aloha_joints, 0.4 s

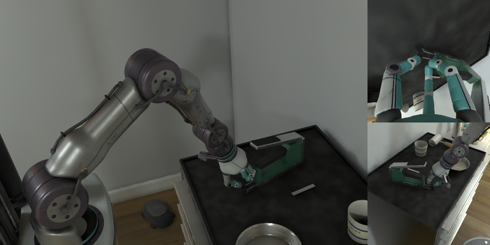R joints -19 51 106 -2 1, 503 151 49, 41 14 -90, 86 27 43, 12, tips 0 -24 124, 6 4 124, -6 4 123. Torso joints 795. Camera 214 -641 837, 15 81 -57, 96 -25 -11
[-0.326, 0.884, 1.844, -0.029, 0.018, 0.10, 0.000, -0.024, 0.124, 0.006, 0.004, 0.124, -0.006, 0.004, 0.123, 0.795]

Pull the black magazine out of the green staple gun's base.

[-0.325, 0.884, 1.844, -0.029, 0.017, 0.23, 0.000, -0.049, 0.122, 0.005, 0.004, 0.123, -0.006, 0.003, 0.124, 0.795]
